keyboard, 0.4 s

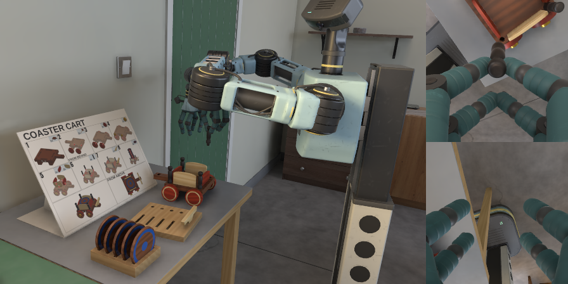R -70 375 1419, -1 100 1, 56 0 83, 47, tips 19 -32 131, 19 32 131, -19 31 131, -19 -31 131. L 20 296 1157, 0 100 -1, -57 1 82, 5, tips 19 11 130, 19 -11 131, -19 -5 128, -19 5 128. Base. Camera 533, 2 28 96, 100 -5 0

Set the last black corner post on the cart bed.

R> x1 L> d6 f78 w10 e5 x5
